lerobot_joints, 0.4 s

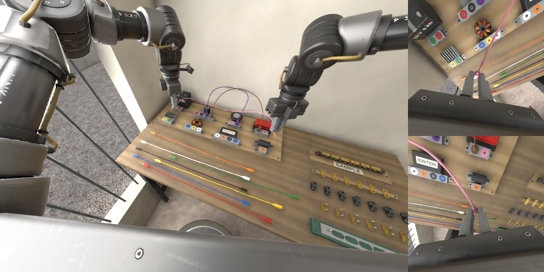R joints 123 27 -124 106 -68 29 -26, 494 -237 192, -12 -2 -99, 18 -98 0, 11. L joints 116 10 -125 73 -72 33 -94, 613 181 192, -2 6 -100, -90 -44 0, 11. Torso joints 737. Base. Camera 125 5 577, 63 5 -78, 8 -100 0
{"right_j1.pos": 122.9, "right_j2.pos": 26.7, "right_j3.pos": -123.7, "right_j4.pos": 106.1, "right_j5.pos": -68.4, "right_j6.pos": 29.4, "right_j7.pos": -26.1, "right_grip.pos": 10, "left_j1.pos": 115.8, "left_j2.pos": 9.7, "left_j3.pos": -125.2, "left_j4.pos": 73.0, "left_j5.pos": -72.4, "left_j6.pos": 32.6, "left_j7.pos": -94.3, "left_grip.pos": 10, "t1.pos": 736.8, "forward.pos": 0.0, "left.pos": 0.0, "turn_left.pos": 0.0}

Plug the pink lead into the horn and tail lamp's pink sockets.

{"right_j1.pos": 123.9, "right_j2.pos": 34.2, "right_j3.pos": -121.9, "right_j4.pos": 115.2, "right_j5.pos": -64.1, "right_j6.pos": 8.1, "right_j7.pos": -16.5, "right_grip.pos": 0, "left_j1.pos": 110.4, "left_j2.pos": 14.7, "left_j3.pos": -108.5, "left_j4.pos": 84.9, "left_j5.pos": -62.2, "left_j6.pos": 13.0, "left_j7.pos": -62.6, "left_grip.pos": 0, "t1.pos": 736.9, "forward.pos": 0.0, "left.pos": 0.0, "turn_left.pos": 0.0}
